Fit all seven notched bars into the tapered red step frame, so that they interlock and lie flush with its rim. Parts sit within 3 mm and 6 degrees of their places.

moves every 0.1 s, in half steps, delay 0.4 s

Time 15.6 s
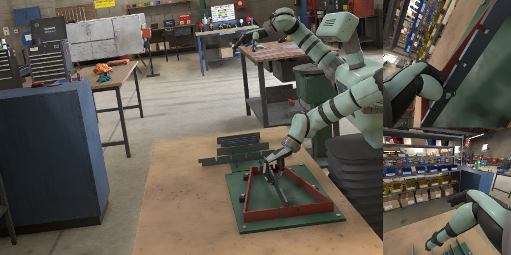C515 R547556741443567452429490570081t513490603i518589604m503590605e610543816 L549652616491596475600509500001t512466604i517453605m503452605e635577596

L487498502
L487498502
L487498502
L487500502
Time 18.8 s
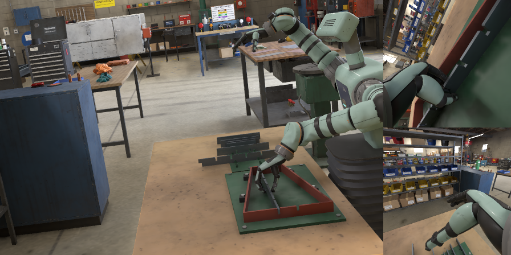C515 R547556741443567452429490570081t513490603i518589604m503590605e610543816 L543656616491596475600509500017t513476604i517446606m503446605e632593592

L496490566500536500500
L498496569500536500500
L497498571500538500500
L497496571502538500500
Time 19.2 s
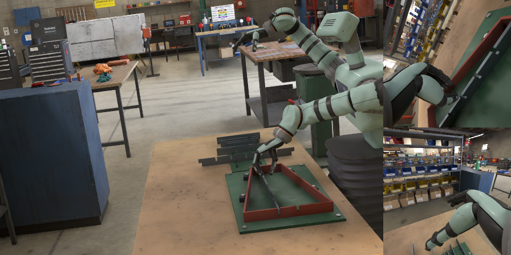C515 R547556742443567452429490570081t513490603i518589604m503590605e610543816 L542643621489596475599509492017t513476604i517446606m503446605e633583594

L499496571502536500500
L499496569500536500500
L498496569500538502500
L495498570500538502500
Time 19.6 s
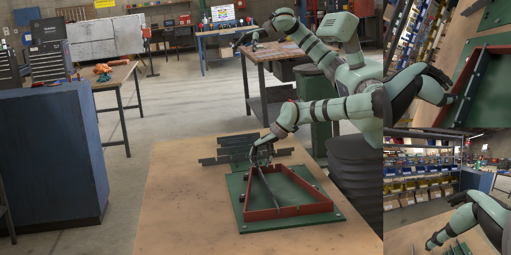C515 R547556741443567452429490570081t513490603i518589604m503590605e610543816 L541642636483596479593509465017t513475604i517446606m503446605e629592593

L497498571500536500500
L497496571502536500500
L498496569502536500500
L498496569500536500500
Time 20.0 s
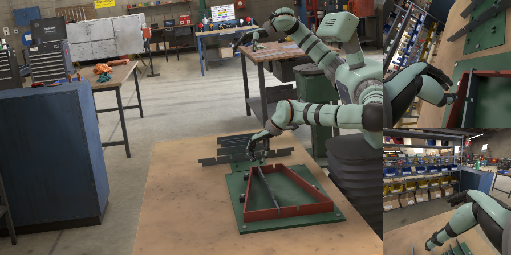C515 R547556741443567452429490570081t513490603i518589604m503590605e610543816 L540642651478596485580509440017t513475604i517446606m503446605e622602594

L497496571500536500500
L495496570500538500500
L496496568500538500500
L498496569500536500500
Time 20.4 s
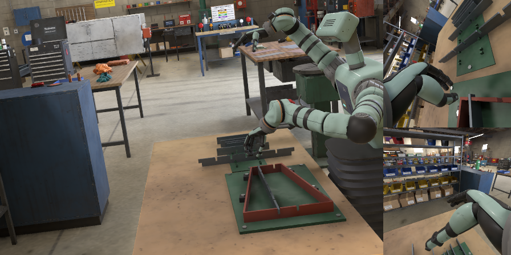C515 R547556741443567452429490570081t513490603i518589604m503590605e610543816 L539642666474596491560509421017t513475604i517446606m503446605e613610598

L498496569502536500500
L497498571502536500500
L497504573500532502500
L495512572500526502500
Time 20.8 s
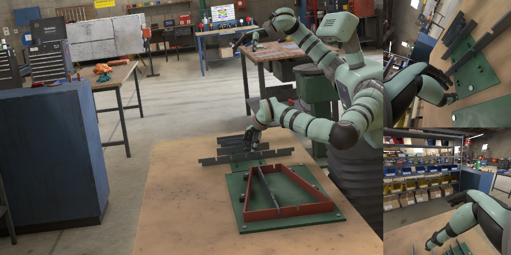C515 R547556741443567452429490570081t513490603i518589604m503590605e610543816 L537642682473596498535508407017t513475604i517446606m503446605e601616606

L497518560500516500500
L499518540
L502510521502502500500e494520519
hold
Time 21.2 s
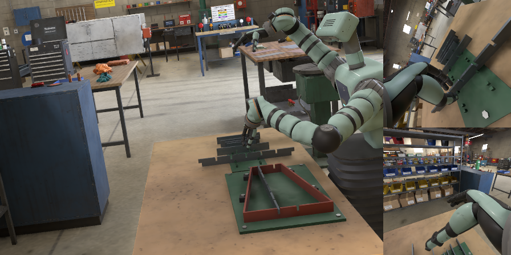C515 R547556741443567452429490570081t513490603i518589604m503590605e610543816 L536643697474596506509508401017t513475604i517446606m503446605e591620617

hold
hold
L500514498
L498530498
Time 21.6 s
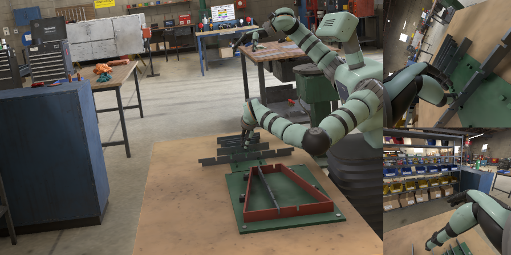C515 R547556742443567452429490570081t513490603i518589604m503590605e610543816 L535647707475596508502509400017t513475604i517446606m503446605e586624624

L500536498
L502534498
L502532498
L502526500
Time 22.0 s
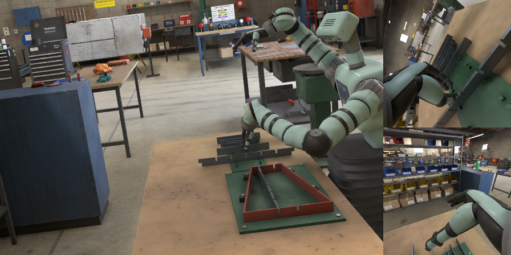C515 R547556742443567452429490570081t513490603i518589604m503590605e610543816 L535648707475596508502509400017t513475604i517446606m503446605e587625624

L504516501
hold
hold
Lt500498500i500504500m500503500
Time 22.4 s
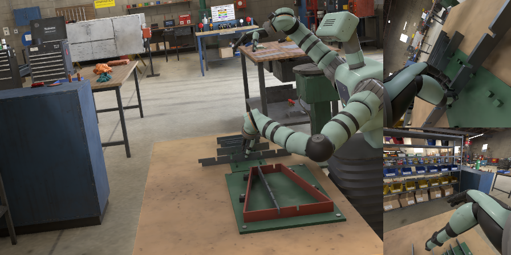C515 R547556742443567452429490570081t513490603i518589604m503590605e610543816 L535656706475596508501509400017t513475604i517446606m503446605e589630624

Lt500496500i500506500m500505500
Li500506500m500505500
Lt500496501i500507500m500506500
Lt500496501i500504500m500504500
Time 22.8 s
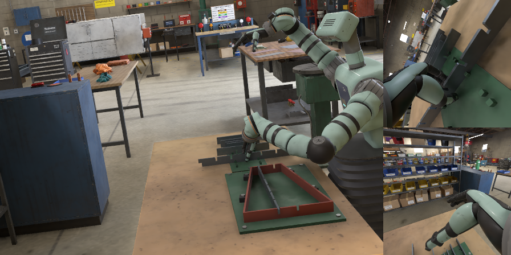C515 R547556742443567452429490570081t513490603i518589604m503590605e610543816 L535659706475596508502509400016t513475604i517446606m503446605e589631624

Lt500496500i500501499m500500499
Lt500493499
Lt500496499i500505499m501503499
L502496500t501491497i500510498m501506499
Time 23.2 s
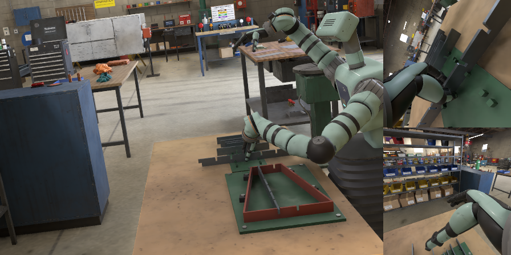C515 R547556742443567452429490570081t513490603i518589604m503590605e610543816 L535659706475596508501509400007t513471605i518452606m503452606e589631624

Lt501486494i499514495m501508497
Lt501484494i499515494m500508497
L502494500t502484493
L502482498i498513494m500506497
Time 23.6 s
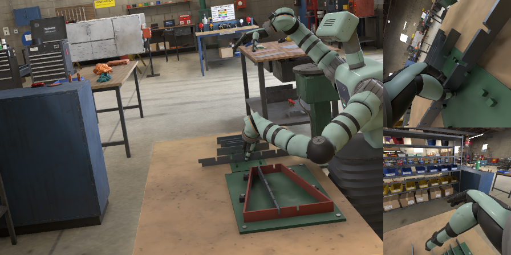C515 R547556742443567452429490570081t513490603i518589604m503590605e610543816 L535659706475596508502509400003t513468605i518452606m503452606e589631624

L502466498
L502446498500494502500
L504432499500488502500
L507420497500484500500
